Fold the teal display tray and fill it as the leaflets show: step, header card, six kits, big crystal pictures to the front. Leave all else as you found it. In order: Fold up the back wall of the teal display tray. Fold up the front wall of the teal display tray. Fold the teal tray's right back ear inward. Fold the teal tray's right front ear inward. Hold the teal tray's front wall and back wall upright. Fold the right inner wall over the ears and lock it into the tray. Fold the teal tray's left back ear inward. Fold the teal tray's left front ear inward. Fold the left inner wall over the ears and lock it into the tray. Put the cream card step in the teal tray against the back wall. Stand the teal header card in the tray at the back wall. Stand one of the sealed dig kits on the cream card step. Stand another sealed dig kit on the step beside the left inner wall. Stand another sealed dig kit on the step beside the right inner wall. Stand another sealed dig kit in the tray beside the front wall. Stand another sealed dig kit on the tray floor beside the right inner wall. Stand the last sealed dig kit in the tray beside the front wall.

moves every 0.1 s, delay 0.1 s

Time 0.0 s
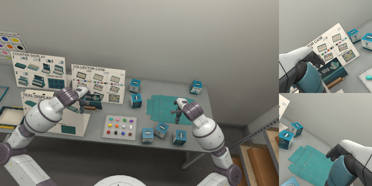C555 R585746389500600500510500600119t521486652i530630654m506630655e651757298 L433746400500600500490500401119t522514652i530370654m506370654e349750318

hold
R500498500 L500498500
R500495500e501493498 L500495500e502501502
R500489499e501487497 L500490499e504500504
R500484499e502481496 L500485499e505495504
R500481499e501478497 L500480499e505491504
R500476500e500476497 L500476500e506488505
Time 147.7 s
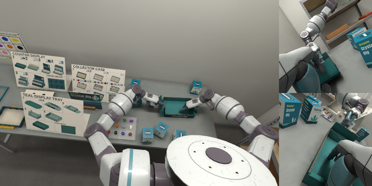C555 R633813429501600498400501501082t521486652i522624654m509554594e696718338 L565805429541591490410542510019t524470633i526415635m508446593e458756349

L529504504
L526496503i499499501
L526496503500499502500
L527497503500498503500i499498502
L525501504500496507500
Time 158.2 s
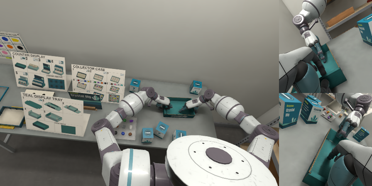C555 R633813429500600498400500501083t521486652i522626654m509554594e696718338 L582809430523597494403523500003t525459633i528425635m509444578e468754356

L505509502499501511500t500501500i500498500
L503508502500500507500t500502499i500497500
hold
Ri502486503
Lt500499500
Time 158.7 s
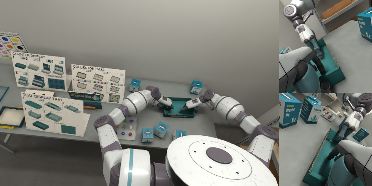C555 R633813429500600498400500501083t521486652i522626654m509554594e696718338 L583811430511599495401511500009t525463633i527421635m509444578e471751360

hold
Lt500497500i499502499m499502514
Lt500489496i500509496m500502512
Lt501482492i502516492m500500505
L500504502t502479490i503517491m500499497
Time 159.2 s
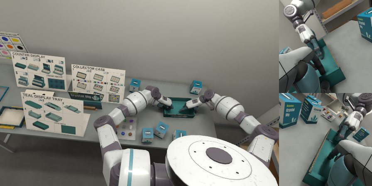C555 R633813429500600498400500501083t521486652i522626654m509554594e696718338 L582811430511599495401511500005t525461633i527424634m509446587e471751360

Lt502479490i503514494
L501504502m500500496
Lm500500496
L500505501499500497500i501514493
L499504501499501493500t501480489m500499497
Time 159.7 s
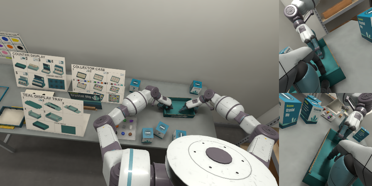C555 R633813429500600498400500501083t521486652i522626654m509554594e696718338 L582811430511599495401511500003t525460633i529426634m509445581e470751360

L498504501500501489500
L497503502500500486500
L497502502500499485500
L497502503500500485500
L497501503501500486500i503516490
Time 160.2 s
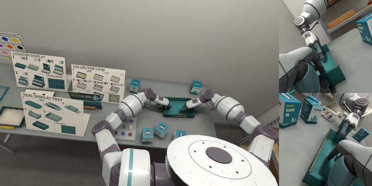C555 R633813429500600498400500501083t521486652i522626653m509554594e696718338 L581811430532595494405532500002t524458632i526425636m509444579e468757354

L497501503501500487500
R503522497 L498501503500500491500e500507492
L498500503
hold
hold
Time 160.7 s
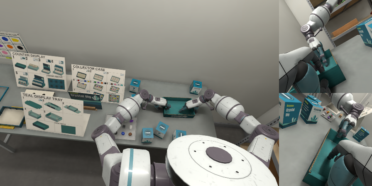C555 R633813429500600498400500501083t521486652i522627653m509554594e696718338 L581810430545589495411545500002t524457632i526424636m509444579e468761349

hold
L501500503499500505500t501490496i502510495
L503499503499500511500t500499500i500501500
L505499503499501515500t500501500i500499500
L506501502499501516500
L507503502499500518500t500500499i500499500
